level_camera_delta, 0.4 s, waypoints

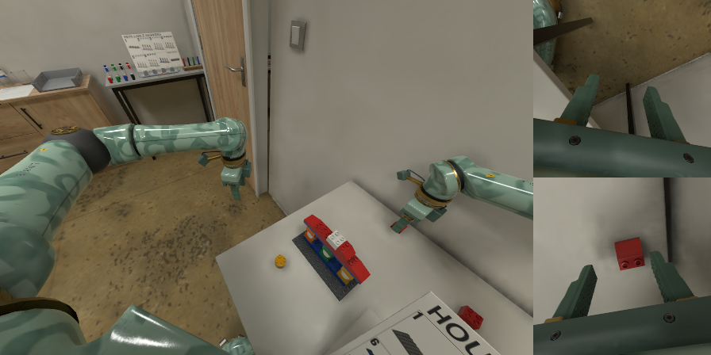R 427 494 289, 1 100 0, 84 -1 54, 62. L -90 446 384, 0 100 1, 17 -1 99, 52. Base. Camera 1301, 0 71 70, 100 0 0

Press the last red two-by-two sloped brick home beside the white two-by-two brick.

R500529498500500500500 L500500500 B500500500
